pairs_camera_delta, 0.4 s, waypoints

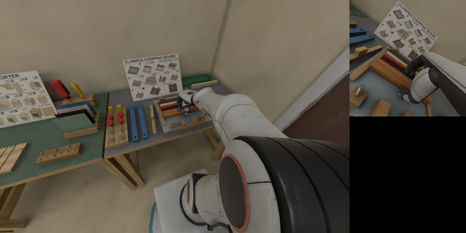R 54 -51 774, -6 50 87, -31 -83 46, 62, tips 21 24 176, 34 107 178, 9 107 178, -14 57 86, -31 57 77. Base. Head -19 47. Camera 595, 0 -68 -73

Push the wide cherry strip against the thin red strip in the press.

position x=-4 y=-12 z=+8 rotation rx=+5.2 ry=-1.7 rz=+1.1 grip=+1 thumb thumb_x=+0 thumb_y=+0 thumb_z=+0 index index_x=+0 index_y=+1 index_z=+0 middle middle_x=+0 middle_y=+1 middle_z=+0 ring ring_x=+0 ring_y=+0 ring_z=+6 little little_x=+1 little_y=-2 little_z=+5 | base forward=+0 left=+0 turn_left=+0.0
